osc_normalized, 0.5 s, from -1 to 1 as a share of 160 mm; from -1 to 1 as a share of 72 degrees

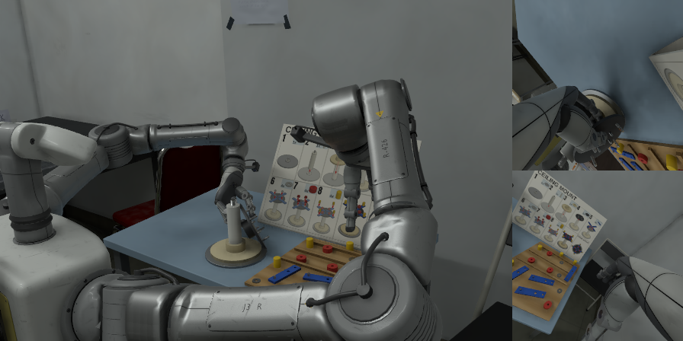R 501 -375 238, 0 0 -100, 100 0 0, 104, tips 9 -10 133, 25 112 135, 7 113 135, -11 113 131. L 619 53 72, -22 -90 -37, 62 -43 66, 13, tips 16 -36 134, 25 -66 135, 7 -64 135, -11 -43 72. Base. Camera -252 -830 611, 68 66 -31, 68 -73 -5

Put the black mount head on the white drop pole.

[0.000, 0.000, 0.000, 0.000, 0.000, 0.000, -1.00, 0.000, 0.000, 0.000, 0.000, 0.000, 0.000, 0.000, 0.000, 0.000, 0.000, 0.000, 0.000, 0.000, 0.000, 0.000, 0.000, 0.000, 0.000, 1.00, 0.005, -0.061, -0.024, -0.005, 0.045, -0.010, -0.003, 0.044, -0.015, 0.000, 0.001, -0.008, 0.000, 0.000, 0.000]
